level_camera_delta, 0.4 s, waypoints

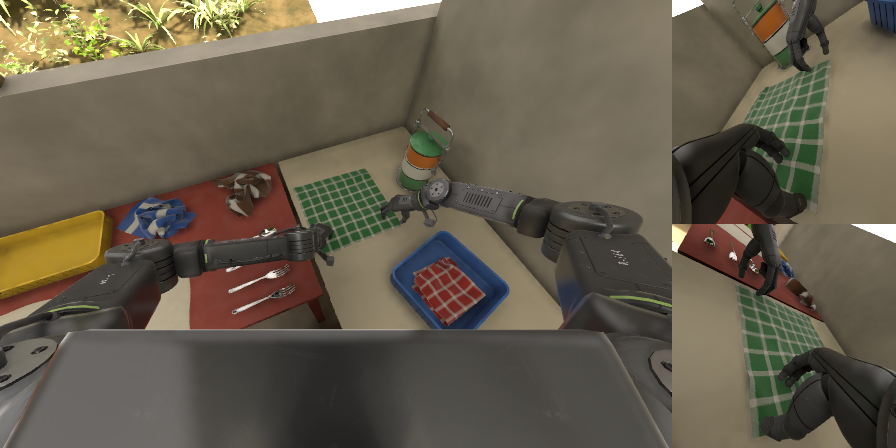R 198 663 403, -1 100 0, -92 -1 39, 46, tips 13 10 105, 20 69 105, 5 69 105, -8 33 55, -18 33 50. L -38 662 307, 0 100 0, -39 0 -92, 46, tips 13 -10 104, 20 -68 105, 5 -69 105, -8 -34 55, -18 -33 50. Base. Head 0 60. Camera 1496, 0 87 50, 100 0 0

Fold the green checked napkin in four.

R498517504500500500499t500500500i500499500m500499500r500500500l500500500 L500519504500500500501t500500500m500500500r500500500l500500500 B500500500 E501500
